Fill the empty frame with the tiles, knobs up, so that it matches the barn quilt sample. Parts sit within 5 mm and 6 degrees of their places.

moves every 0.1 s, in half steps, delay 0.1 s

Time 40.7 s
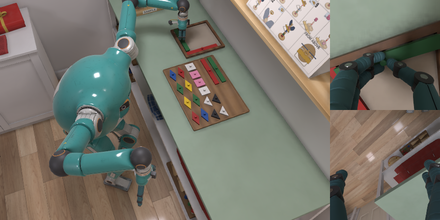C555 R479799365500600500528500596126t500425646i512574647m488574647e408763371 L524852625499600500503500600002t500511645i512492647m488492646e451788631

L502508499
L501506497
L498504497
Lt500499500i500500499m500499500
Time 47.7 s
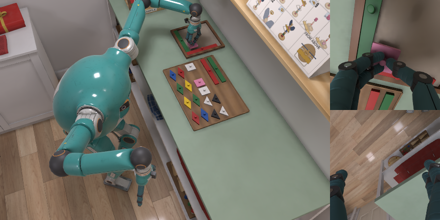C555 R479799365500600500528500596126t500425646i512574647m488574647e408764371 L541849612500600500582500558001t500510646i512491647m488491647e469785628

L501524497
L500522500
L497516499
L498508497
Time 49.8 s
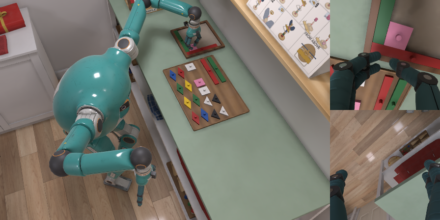C555 R479799365500600500528500596126t500425646i512574647m488574647e408764371 L539844596501600500584499554014t500516645i512485646m488485646e472784627

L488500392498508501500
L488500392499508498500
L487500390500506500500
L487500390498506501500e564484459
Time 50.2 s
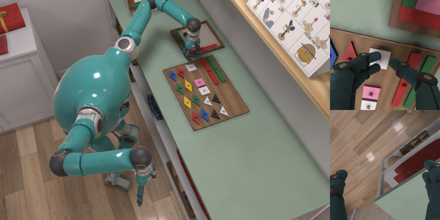C555 R479799365500600500528500596126t500425646i512574647m488574647e408763371 L537844573500600501587499550014t500516645i512485646m488485646e482782623

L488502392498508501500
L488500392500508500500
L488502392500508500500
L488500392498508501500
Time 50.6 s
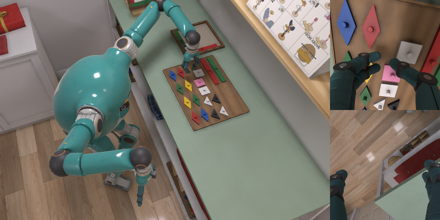C555 R479799365500600500528500596126t500425646i512574647m488574647e408763371 L534844549500600501589500545014t500516645i512485646m488485646e497778612

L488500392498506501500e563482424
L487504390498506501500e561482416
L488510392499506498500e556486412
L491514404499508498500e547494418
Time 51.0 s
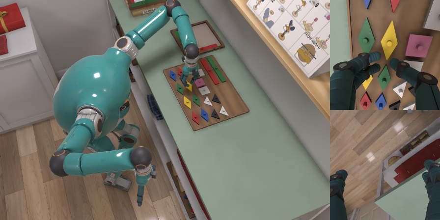C555 R479799365500600500528500596126t500425646i512574647m488574647e408764371 L532844526500600501591500541014t500516645i512485646m488485646e511775596

L492518420498508501500e538502429
L492518443498506501500e526506448
L496516464e515502467
L499508484499502498500e506502484
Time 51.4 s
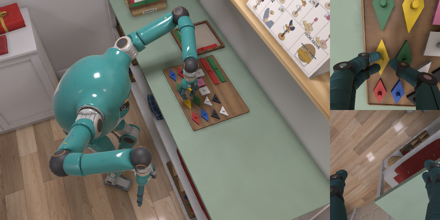C555 R479799365500600500528500596126t500425646i512574647m488574647e408763371 L530848508499600501593500536014t500516645i512485646m488485646e520775580

hold
hold
hold
hold
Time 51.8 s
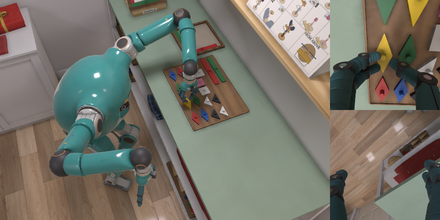C555 R479799365500600500528500596126t500425646i512574647m488574647e408764371 L530849506500600500594500535014t500516645i512485646m488485646e521775578

hold
L498500501
hold
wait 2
L501508497
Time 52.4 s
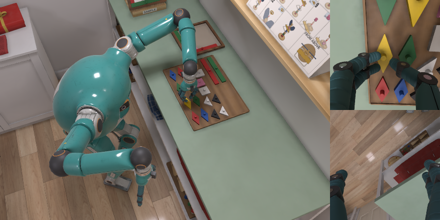C555 R479799365500600500528500596126t500425646i512574647m488574647e408764371 L530849506500600500594500535014t500516645i512485646m488485646e520775578

L502516496
L503524498
L502526499t500496500i500504500m500504500
L500522500t500495500i500505500
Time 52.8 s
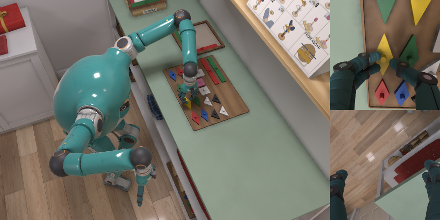C555 R479799365500600500528500596126t500425646i512574647m488574647e408764371 L530852506500600500594500535014t500516645i512485646m488485646e521776577

L500512500t500495500m500505500
L500506500t500495500i500505500m500505500
Lt500495500i500505500m500505500
L500502500t500501500i500501500m500505500
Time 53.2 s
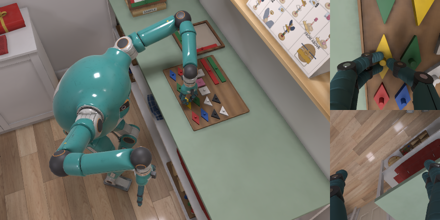C555 R479799365500600500528500596126t500425646i512574647m488574647e408764371 L530854506500600500594500535003t500510646i512490647m488490647e522778577

Lt500498499i500501499m500501499
L500500500
L500488500
L501474502
L502462511500504500500
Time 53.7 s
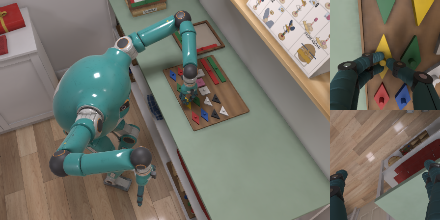C555 R479799365500600500528500596126t500425646i512574647m488574647e408764371 L530854506500600500594500535002t500510645i512491647m488491646e522777577

L503458524500506500500
L509466544500506500500
L512478563501508502500
L516488585501510502500e462502574
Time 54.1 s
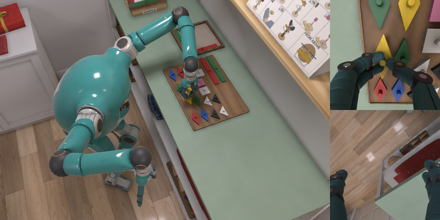C555 R479799365500600500528500596126t500425646i512574647m488574647e408764371 L531846511500600500595500532002t500510645i512490646m488491646e519775583

L518496600500510500500e449502584
L518500607500508500500
L519500609500508500500
L520500606500510500500
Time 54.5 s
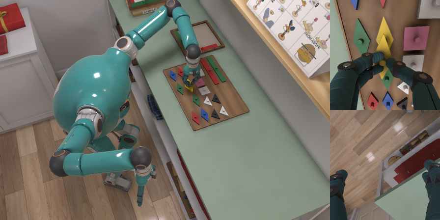C555 R479799365500600500528500596126t500425646i512574647m488574647e408764371 L535844531500600500597500526002t500510645i512490646m488491646e509776600

L520500606502510499500
L520500606502510499500
L520500606500510500500
L520500606501508502500
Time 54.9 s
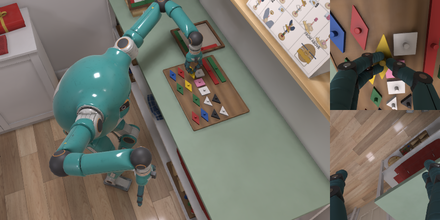C555 R479799365500600500528500596126t500425646i512574647m488574647e408764371 L539844554500600500598500518002t500510645i512490646m488491646e495780614

L521500608503508501500
L520500606502510499500
L520498606500510500500
L518498607500510500500
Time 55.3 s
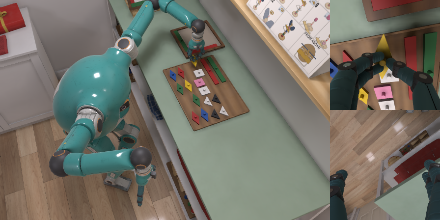C555 R479799365500600500528500596126t500425646i512574647m488574647e408764371 L543844577500600500599500512002t500510645i512490646m488491646e484782622

L518500607502510499500
L520500606502510499500
L520502601500508500500
L518506591500508500500e492508505
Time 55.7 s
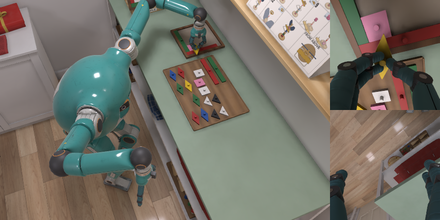C555 R479799365500600500528500596126t500425646i512574647m488574647e408764371 L547844600500600500600500505002t500510645i512490646m488491646e477783625

L514510579502510499500
L512512556502510499500
L505514535502506499500
L502510515
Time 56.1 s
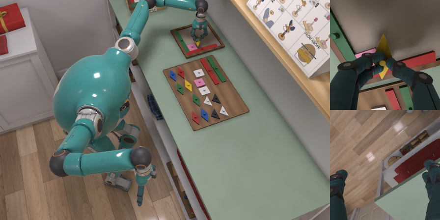C555 R479799365500600500528500596126t500425646i512574647m488574647e408764371 L550846617499600500600501498002t500510645i512490646m488491646e477784625

hold
hold
hold
hold
hold
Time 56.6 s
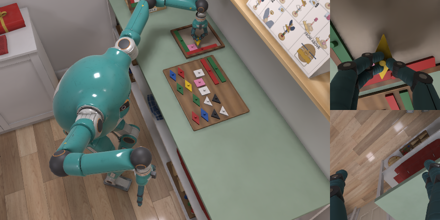C555 R479799365500600500528500596126t500425646i512574647m488574647e408764371 L550847619500600500600500497002t500510645i512490646m488491646e476784626

L502500499
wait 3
L499510498
L498520497
L499524498
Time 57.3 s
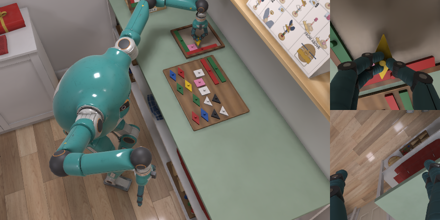C555 R479799365500600500528500596126t500425646i512574647m488574647e408764371 L550848619500600500600500497002t500510645i512490646m488491646e477784625

L500524500
L500522500
L499516498
L496508498
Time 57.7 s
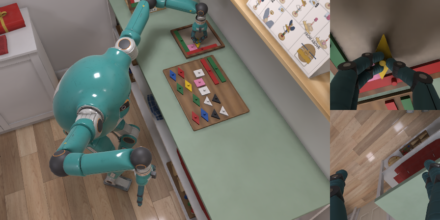C555 R479799365500600500528500596126t500425646i512574647m488574647e408764371 L550853619500600500600500497002t500510645i512490646m488491646e477784625

hold
Lt500501500i500499500m500499500
Lt500504500i500497500m500496500
Lt500506500i500495500m500495500
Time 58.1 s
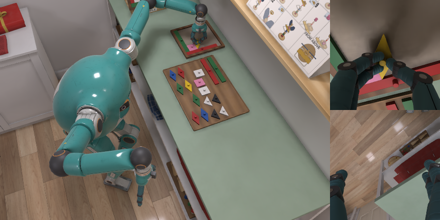C555 R479799365500600500528500596126t500425646i512574647m488574647e408764371 L550854618500600500600500497002t500510645i512490647m488490646e477784625

Li500495500m500495500
Li500497500
hold
L500496500
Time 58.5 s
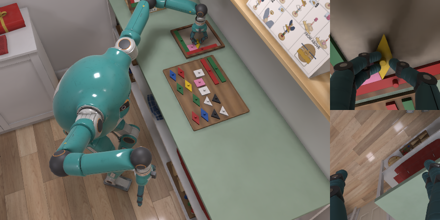C555 R479799365500600500528500596126t500425646i512574647m488574647e408764371 L550854619500600500600500497013t500516645i512485647m488485646e477784625

L500486500
L501474497
L500464488500504500500
L500458478500508500500
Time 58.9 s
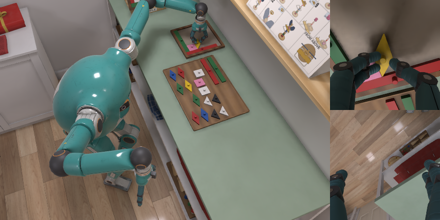C555 R479799365500600500528500596126t500425646i512574647m488574647e408764371 L550851618500600500600500497014t500516645i512485647m488485646e476784626

L499466458500510500500
L500478436500512500500
L501490416500514500500
L501498402498514501500
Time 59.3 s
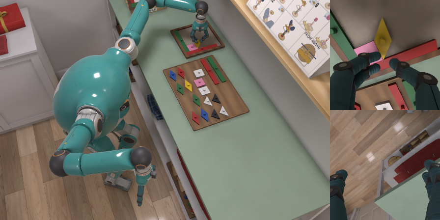C555 R479799365500600500528500596126t500425646i512574647m488574647e408764371 L550844610500600500600500490014t500516645i512485647m488485646e477783625

L502502395498512501500
L502502395500512500500
L501500397500514500500
L500500396498514501500e549488469
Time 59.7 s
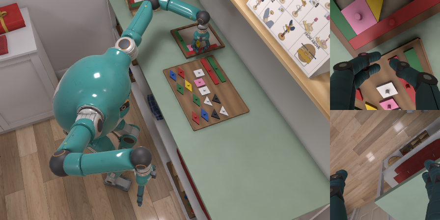C555 R479799365500600500528500596126t500425646i512574647m488574647e408764371 L550844588500600501598500480014t500516645i512485647m488485646e484782622

L502500395498514501500e552482462
L502498395500514500500e554486458
L501502397500512500500e556492455
L501502397500512500500e556492450
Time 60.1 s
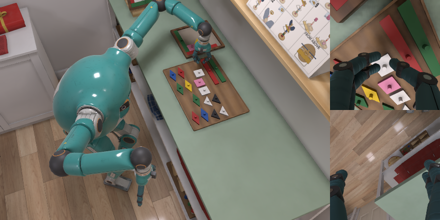C555 R479800365500600500528500596126t500425646i512574647m488574647e408764371 L551844565500600500595500470014t500516645i512485647m488485646e495780614

L502500395498514501500e556490443
L502500395498514501500e556490436
L502498395499514498500
L501500397499514498500
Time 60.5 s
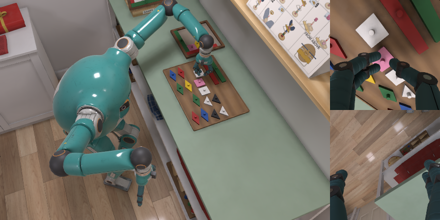C555 R479799365500600500528500596126t500425646i512574647m488574647e408764371 L551844543499600500592501461014t500516645i512485647m488485646e508778602

L501502397500512500500
L502500395498512501500
L500500396498514501500e539496416
L501502397500514500500e532494413
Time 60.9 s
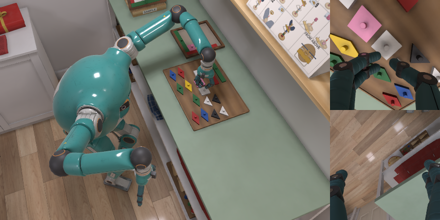C555 R479799365500600500528500596126t500425646i512574647m488574647e408763371 L552844520500600500588500452014t500516645i512485647m488485646e518777586

L501504397499514498500
L501510397499514498500
L500514407500512500500
L501518423500512500500
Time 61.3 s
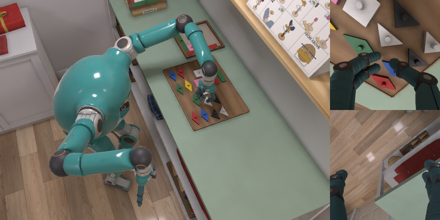C555 R479799365500600500528500596126t500425646i512574647m488574647e408764371 L552845498500600500582500443014t500516645i512485647m488485646e525777566

L502518447497510499500
L500516467497508499500
L500508486500506500500
L500502496500502500500
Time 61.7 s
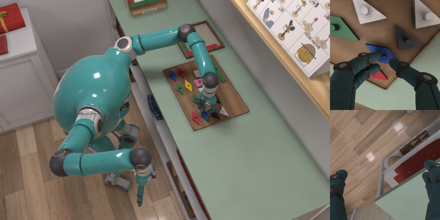C555 R479799365500600500528500596126t500425646i512574647m488574647e408764371 L552849485500600500578500437014t500516645i512485647m488485646e527780554

L500500500
hold
hold
hold
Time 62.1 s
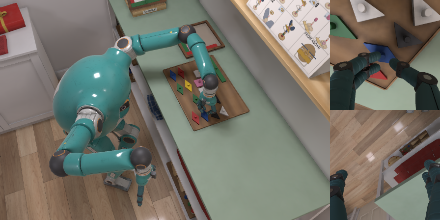C555 R479799365500600500528500596126t500425646i512574647m488574647e408764371 L552849485500600500577500437014t500516645i512485647m488485646e527781554

hold
L498500501
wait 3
L501504502
L501510502
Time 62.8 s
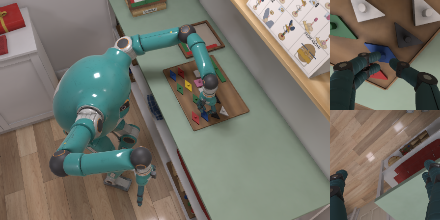C555 R479799365500600500528500596126t500425646i512574647m488574647e408764371 L552849485500600500577500437014t500516645i512485647m488485646e527781554

L500520500
L500526500t500496500i500504500m500503500
L500524500t500495500i500505500m500504500
L500514500t500495500i500505500m500504500
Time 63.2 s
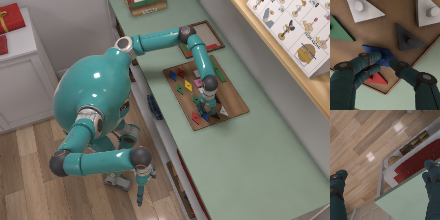C555 R479799365500600500528500596126t500425646i512574647m488574647e408764371 L552853485500600500577500437011t500514645i512487647m488486646e528782554

Lt500495500i500505500m500504500
Lt500495500i500505500m500504500
L500500500t500499500i500505500m500504500
Lt500498499i500501499m500501500
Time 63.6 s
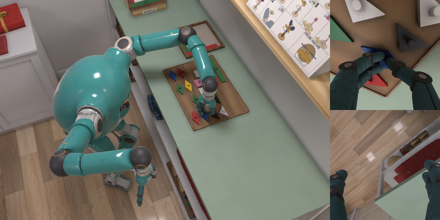C555 R479799365500600500528500596126t500425646i512574647m488574647e408764371 L552854485500600500577500436002t500510646i512491647m488489647e528783554

L500500500i500501499
L500488500m500500499
L501474502
L499462510500492500500
L498458523500482500500e491472520
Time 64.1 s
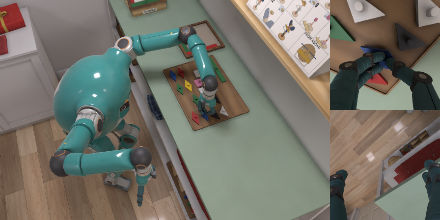C555 R479799365500600500528500596126t500425646i512574647m488574647e408764371 L552852485500600500577500437002t500509646i512492647m488489646e527782554

L498466542500472500500e489470535
L495480560500466500500
L494490580500462500500
L494498594501462502500
